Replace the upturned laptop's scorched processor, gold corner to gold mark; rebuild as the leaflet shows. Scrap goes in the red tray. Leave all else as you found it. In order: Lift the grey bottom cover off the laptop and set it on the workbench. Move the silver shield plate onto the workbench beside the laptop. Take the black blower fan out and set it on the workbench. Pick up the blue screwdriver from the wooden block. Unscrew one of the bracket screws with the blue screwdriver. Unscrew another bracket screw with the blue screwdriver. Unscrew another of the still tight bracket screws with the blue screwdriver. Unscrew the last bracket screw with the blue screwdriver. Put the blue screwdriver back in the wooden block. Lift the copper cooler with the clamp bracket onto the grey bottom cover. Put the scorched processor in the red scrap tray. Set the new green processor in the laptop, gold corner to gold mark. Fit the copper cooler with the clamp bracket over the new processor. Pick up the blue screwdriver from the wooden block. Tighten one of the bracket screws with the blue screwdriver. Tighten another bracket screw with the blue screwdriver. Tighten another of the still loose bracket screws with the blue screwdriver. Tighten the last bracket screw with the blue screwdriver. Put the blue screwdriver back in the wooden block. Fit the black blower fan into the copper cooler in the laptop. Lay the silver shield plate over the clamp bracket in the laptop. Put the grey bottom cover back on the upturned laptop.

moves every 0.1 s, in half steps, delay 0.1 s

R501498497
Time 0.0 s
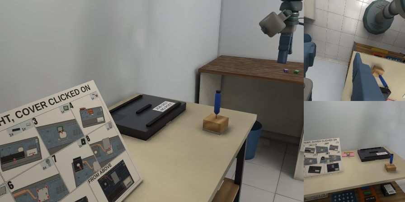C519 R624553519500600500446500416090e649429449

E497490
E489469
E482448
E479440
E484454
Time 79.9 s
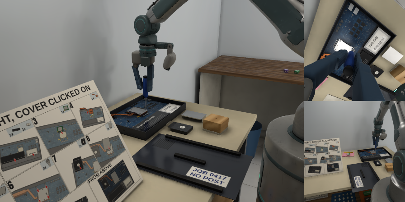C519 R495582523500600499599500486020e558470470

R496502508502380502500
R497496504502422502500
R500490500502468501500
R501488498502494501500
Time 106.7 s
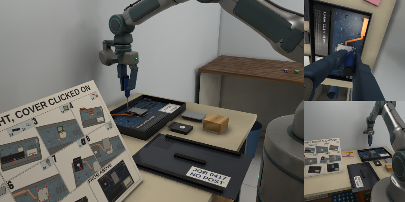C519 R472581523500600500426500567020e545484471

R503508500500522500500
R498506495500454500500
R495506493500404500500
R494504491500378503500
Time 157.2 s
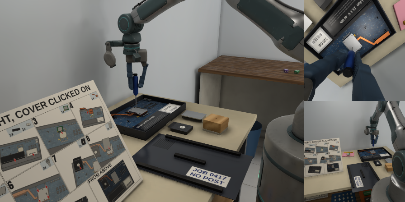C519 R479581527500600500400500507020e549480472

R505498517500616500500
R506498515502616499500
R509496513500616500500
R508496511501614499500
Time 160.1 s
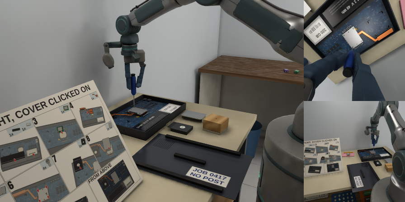C519 R477583531500600500403500477020e547486476

R503504488500376500500
R507504488499376502500
R509504490500376503500
R511504490501376502500
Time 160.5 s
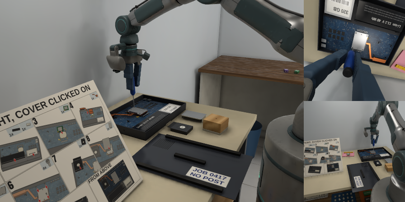C519 R477583529500600500454500411020e547484475

R512504492500376500500
R512504495500374500500
R514504498500376500500
R513504501500376500500
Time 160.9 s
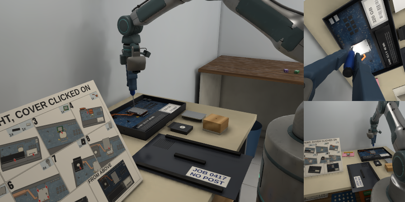C519 R479583528500600500537500407020e548482474

R512504503500376500500
R511504506500376500500
R511504507501376502500
R509504507501376502500
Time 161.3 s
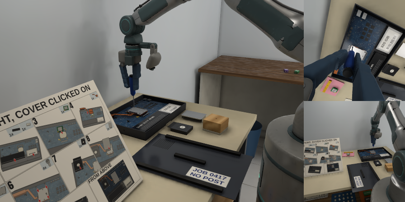C519 R481583529500600499594499467020e549481474

R505504509502376502500
R503504508502402500500
R503504505502446501500
R502504501
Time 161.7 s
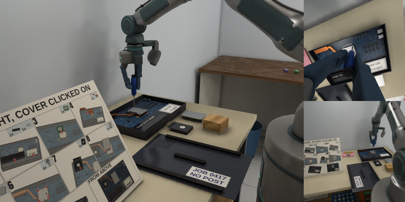C519 R482583531500600500589500545020e550481475

hold
hold
R501496498
R501490498
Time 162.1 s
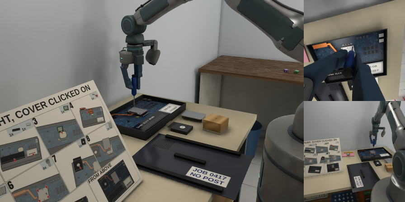C519 R482583531500600500586500552020e550481475

hold
R503490499
hold
hold
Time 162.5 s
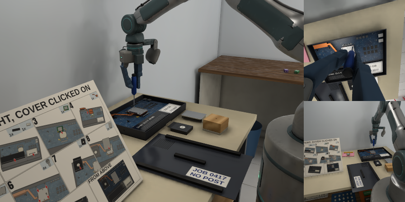C519 R482582531500600500586500552020e550481475

hold
R500496493500548500500
R498496487500598500500
R496496485500626500500
R495498487500626500500
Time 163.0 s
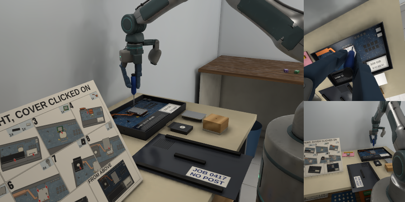C519 R482581530500600500597500523020e550480474

R492498490498626500500
R490496492500626498500
R489496494499626498500
R489498496500626500500
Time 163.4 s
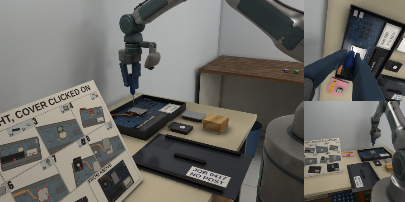C519 R480581528500600500580500439020e550480474

R490498499500626500500
R489496503500626500500
R490496506500626500500
R492498508500626500500
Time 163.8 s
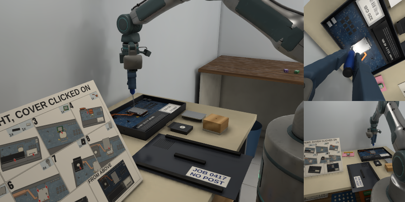C519 R478581528500600499504499400020e548482474

R497498509500628500500
R498498512502628499500
R501496512502628499500
R502498510501626499500
